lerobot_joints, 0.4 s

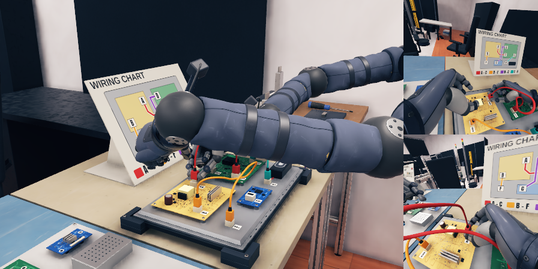R joints 79 -17 -96 57 -156 47 -51, 616 308 74, 22 70 -67, 97 -21 10, 3, tips 16 34 124, 16 60 125, 6 45 62, -10 43 56, -22 42 50. L joints 69 54 -41 44 112 -84 -10, 621 429 168, -14 -72 -68, -98 19 0, 17, tips 15 -24 125, 15 -70 126, 7 -43 74, -10 -40 66, -21 -39 59. Torso joints 637. Camera 383 1068 425, 26 -91 -31, -96 -28 0
{"right_j1.pos": 78.7, "right_j2.pos": -17.2, "right_j3.pos": -95.8, "right_j4.pos": 56.9, "right_j5.pos": -156.1, "right_j6.pos": 47.4, "right_j7.pos": -50.5, "right_grip.pos": 3, "right_thumb_x.pos": 16.2, "right_thumb_y.pos": 34.4, "right_thumb_z.pos": 124.0, "right_index_x.pos": 15.5, "right_index_y.pos": 60.1, "right_index_z.pos": 125.3, "right_middle_x.pos": 6.5, "right_middle_y.pos": 45.2, "right_middle_z.pos": 62.1, "right_ring_x.pos": -10.1, "right_ring_y.pos": 43.2, "right_ring_z.pos": 55.6, "right_little_x.pos": -21.8, "right_little_y.pos": 41.8, "right_little_z.pos": 50.5, "left_j1.pos": 69.3, "left_j2.pos": 54.1, "left_j3.pos": -40.7, "left_j4.pos": 44.0, "left_j5.pos": 112.2, "left_j6.pos": -84.0, "left_j7.pos": -10.1, "left_grip.pos": 18, "left_thumb_x.pos": 15.2, "left_thumb_y.pos": -24.5, "left_thumb_z.pos": 124.6, "left_index_x.pos": 14.8, "left_index_y.pos": -69.7, "left_index_z.pos": 125.8, "left_middle_x.pos": 6.6, "left_middle_y.pos": -43.0, "left_middle_z.pos": 73.9, "left_ring_x.pos": -10.1, "left_ring_y.pos": -40.2, "left_ring_z.pos": 66.0, "left_little_x.pos": -21.0, "left_little_y.pos": -39.3, "left_little_z.pos": 59.4, "t1.pos": 637.0}

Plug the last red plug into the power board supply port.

{"right_j1.pos": 78.1, "right_j2.pos": -17.8, "right_j3.pos": -96.3, "right_j4.pos": 55.8, "right_j5.pos": -156.5, "right_j6.pos": 47.1, "right_j7.pos": -50.5, "right_grip.pos": 0, "right_thumb_x.pos": 17.7, "right_thumb_y.pos": 57.5, "right_thumb_z.pos": 114.9, "right_index_x.pos": 19.8, "right_index_y.pos": 36.6, "right_index_z.pos": 115.4, "right_middle_x.pos": 6.4, "right_middle_y.pos": 45.0, "right_middle_z.pos": 62.8, "right_ring_x.pos": -10.3, "right_ring_y.pos": 43.5, "right_ring_z.pos": 55.4, "right_little_x.pos": -21.4, "right_little_y.pos": 41.8, "right_little_z.pos": 50.5, "left_j1.pos": 69.6, "left_j2.pos": 53.7, "left_j3.pos": -40.8, "left_j4.pos": 43.3, "left_j5.pos": 112.1, "left_j6.pos": -84.2, "left_j7.pos": -10.4, "left_grip.pos": 18, "left_thumb_x.pos": 15.1, "left_thumb_y.pos": -24.6, "left_thumb_z.pos": 124.5, "left_index_x.pos": 14.7, "left_index_y.pos": -69.3, "left_index_z.pos": 125.8, "left_middle_x.pos": 6.6, "left_middle_y.pos": -43.1, "left_middle_z.pos": 74.2, "left_ring_x.pos": -10.2, "left_ring_y.pos": -40.7, "left_ring_z.pos": 65.7, "left_little_x.pos": -20.6, "left_little_y.pos": -39.4, "left_little_z.pos": 59.5, "t1.pos": 636.6}
